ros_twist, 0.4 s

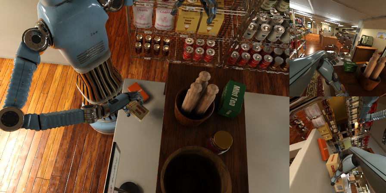R 411 -11 85, 53 23 -82, -26 96 11, 68, tips 16 48 128, 25 131 128, 7 133 128, -11 128 122, -28 130 106. L 397 289 511, 43 -62 -66, -80 -59 3, 108, tips 16 -23 126, 25 -155 127, 6 -155 127, -11 -156 122, -28 -156 103. Camera 774 -219 1157, -32 25 -91, 61 79 0

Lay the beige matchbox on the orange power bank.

right_twist: {linear: {x: -0.065, y: 0.055, z: 0.008}, angular: {x: 0.00, y: 0.03, z: -0.09}}
right_gripper: {position: 0.053}
right_thumb: {thumb_x: 0.000, thumb_y: 0.000, thumb_z: 0.000}
right_index: {index_x: 0.000, index_y: 0.000, index_z: 0.000}
right_middle: {middle_x: 0.000, middle_y: 0.000, middle_z: 0.000}
right_ring: {ring_x: 0.000, ring_y: 0.000, ring_z: 0.000}
right_little: {little_x: 0.000, little_y: 0.000, little_z: 0.000}
left_twist: {linear: {x: 0.000, y: 0.000, z: 0.000}, angular: {x: 0.00, y: 0.00, z: 0.00}}
left_gripper: {position: 0.108}
left_thumb: {thumb_x: 0.000, thumb_y: 0.000, thumb_z: 0.000}
left_index: {index_x: 0.000, index_y: 0.000, index_z: 0.000}
left_middle: {middle_x: 0.000, middle_y: 0.000, middle_z: 0.000}
left_ring: {ring_x: 0.000, ring_y: 0.000, ring_z: 0.000}
left_little: {little_x: 0.000, little_y: 0.000, little_z: 0.000}
